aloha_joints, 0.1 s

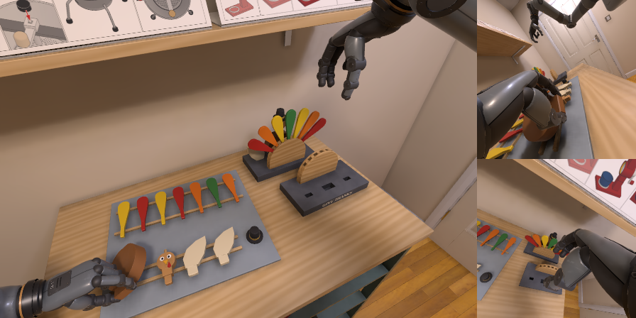R joints 64 72 -27 117 78 -99 63, 556 -216 399, -6 12 -99, 99 -13 -8, 58, tips 17 10 124, 27 84 125, 6 84 124, -13 40 66. L joints 6 50 5 87 121 -89 -76, 477 309 65, 2 -58 -82, -17 80 -57, 20, tips 16 -22 123, 26 -70 125, 6 -45 63, -14 -43 56. Torso joints 710. Camera 195 109 592, 73 -22 -64, -33 -94 -5
[0.105, 0.868, 0.087, 1.526, 2.107, -1.553, -1.330, 0.20, 0.016, -0.022, 0.123, 0.026, -0.070, 0.125, 0.006, -0.045, 0.063, -0.014, -0.043, 0.056, 1.123, 1.264, -0.471, 2.047, 1.357, -1.732, 1.097, 0.60, 0.017, 0.010, 0.124, 0.027, 0.084, 0.125, 0.006, 0.084, 0.124, -0.013, 0.040, 0.066, 0.710]

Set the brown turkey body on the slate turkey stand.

[0.105, 0.827, 0.146, 1.501, 2.191, -1.593, -1.372, 0.05, 0.023, -0.056, 0.111, 0.023, -0.036, 0.111, 0.006, -0.045, 0.063, -0.013, -0.043, 0.056, 1.155, 1.197, -0.519, 2.030, 1.323, -1.738, 1.180, 0.60, 0.017, 0.009, 0.124, 0.027, 0.084, 0.125, 0.006, 0.084, 0.125, -0.013, 0.040, 0.067, 0.710]
